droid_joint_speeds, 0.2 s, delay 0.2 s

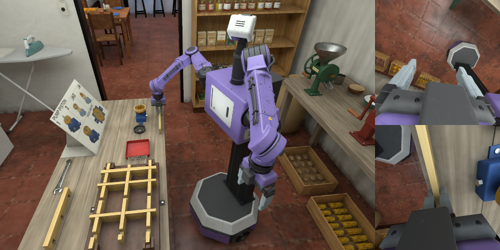R joints 67 107 94 131 -71 -87 -21, 319 -425 32, 0 0 -100, 94 -33 0, 14. L joints 168 -14 -54 116 43 -82 -37, 314 477 299, 0 0 -100, 0 -100 0, 94. Torso joints 705. Base. Camera 674 768 898, -33 -71 -62, -90 43 0

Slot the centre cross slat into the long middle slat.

[0.06, 0.07, 0.12, 0.06, 0.18, -0.18, 0.05, 0.99, 0.00, 0.00, 0.00, 0.00, 0.00, 0.00, -0.01, 0.00, 0.000, 0.000, 0.000, 0.00]
